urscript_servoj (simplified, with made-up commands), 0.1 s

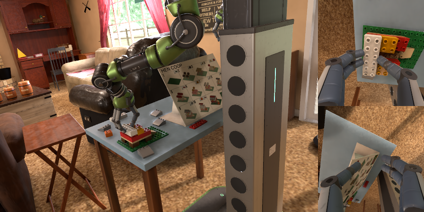R joints 56 -10 131 43 -111 114, 300 -419 342, 0 0 -100, -86 -50 0, 42, tips 0 -30 145, 12 30 146, -12 29 147. L joints 36 -18 94 29 -99 51, 274 306 82, 0 5 -100, -2 -100 -5, 25, tips 0 20 144, 12 -21 146, -12 -22 147. Torso joints 796. Base. Camera -513 735 462, 75 -58 -33, -64 -76 -13
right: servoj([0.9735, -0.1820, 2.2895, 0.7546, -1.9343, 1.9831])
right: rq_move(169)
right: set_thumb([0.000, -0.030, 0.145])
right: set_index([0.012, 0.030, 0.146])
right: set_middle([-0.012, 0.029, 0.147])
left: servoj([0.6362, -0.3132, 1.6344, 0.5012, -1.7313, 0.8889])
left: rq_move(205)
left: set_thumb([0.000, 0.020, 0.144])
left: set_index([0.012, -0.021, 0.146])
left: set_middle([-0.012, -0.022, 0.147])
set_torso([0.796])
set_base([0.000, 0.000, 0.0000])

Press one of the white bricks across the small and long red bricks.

right: set_index([0.012, 0.029, 0.147])
left: servoj([0.6379, -0.3109, 1.6213, 0.5006, -1.7223, 0.8811])
left: rq_move(235)
left: set_thumb([0.000, -0.008, 0.130])
left: set_index([0.012, 0.005, 0.134])
left: set_middle([-0.012, 0.006, 0.135])
set_base([0.000, 0.000, -0.0001])
